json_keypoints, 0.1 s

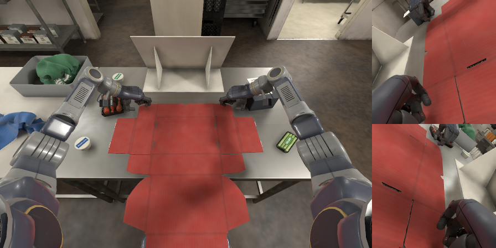R 609 -208 11, 3 11 -99, 25 96 11, 28, tips 17 17 107, 16 77 108, 6 44 75, -10 40 66, -21 39 59. L 605 213 11, 3 -10 -99, -26 96 -11, 28, tips 16 -17 107, 16 -77 108, 6 -44 75, -10 -40 67, -21 -39 60. Base. Head 0 55. Camera 107 0 604, 57 0 -82, 0 -100 0
{"right": {"points": [605.7, -220.4, 130.6, 602.8, -231.1, 8.6, 614.8, -184.4, 13.9], "thumb": [16.5, 16.7, 106.8], "index": [16.3, 76.9, 107.7], "middle": [6.0, 43.5, 74.6], "ring": [-9.8, 40.0, 65.7], "little": [-20.9, 39.3, 59.3]}, "left": {"points": [601.5, 225.7, 130.6, 598.7, 236.3, 8.7, 611.4, 190.1, 13.9], "thumb": [15.6, -17.0, 107.1], "index": [16.1, -76.7, 107.6], "middle": [6.0, -43.5, 74.7], "ring": [-9.9, -40.1, 66.6], "little": [-21.3, -39.2, 60.1]}, "base": [0.0, 0.0, 0.000], "head": [0.001, 0.961]}

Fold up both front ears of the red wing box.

{"right": {"points": [605.8, -220.1, 131.2, 603.3, -231.2, 9.3, 615.2, -184.5, 14.5], "thumb": [16.5, 16.6, 106.7], "index": [16.3, 77.1, 107.8], "middle": [6.0, 43.6, 74.8], "ring": [-9.8, 40.1, 65.6], "little": [-20.6, 39.3, 59.1]}, "left": {"points": [601.4, 225.7, 130.6, 598.8, 236.4, 8.7, 611.6, 190.2, 13.9], "thumb": [15.8, -17.5, 107.4], "index": [16.0, -77.2, 107.9], "middle": [6.0, -43.5, 74.8], "ring": [-9.9, -40.1, 66.7], "little": [-21.1, -39.3, 59.8]}, "base": [-0.2, -0.2, 0.000]}
